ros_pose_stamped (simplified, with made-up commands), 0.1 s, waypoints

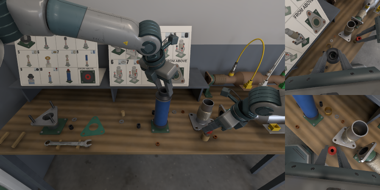R 528 -298 82, 34 23 -91, 57 -82 0, 35. L 598 -94 239, 30 -30 -90, -71 -70 0, 45. Base. Head 0 40. Camera 135 -1 595, 77 0 -64, 0 -100 0
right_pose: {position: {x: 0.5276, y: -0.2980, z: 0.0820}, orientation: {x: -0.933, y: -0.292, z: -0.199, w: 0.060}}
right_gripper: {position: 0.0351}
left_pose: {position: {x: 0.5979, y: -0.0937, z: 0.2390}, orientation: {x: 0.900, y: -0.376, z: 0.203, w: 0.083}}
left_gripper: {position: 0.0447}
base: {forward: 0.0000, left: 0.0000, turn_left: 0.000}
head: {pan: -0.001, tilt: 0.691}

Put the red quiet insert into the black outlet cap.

right_pose: {position: {x: 0.5298, y: -0.2987, z: 0.0810}, orientation: {x: -0.934, y: -0.291, z: -0.198, w: 0.059}}
right_gripper: {position: 0.0000}
left_pose: {position: {x: 0.5976, y: -0.0935, z: 0.2176}, orientation: {x: 0.905, y: -0.373, z: 0.191, w: 0.079}}
left_gripper: {position: 0.0346}
base: {forward: 0.0005, left: 0.0006, turn_left: -0.001}
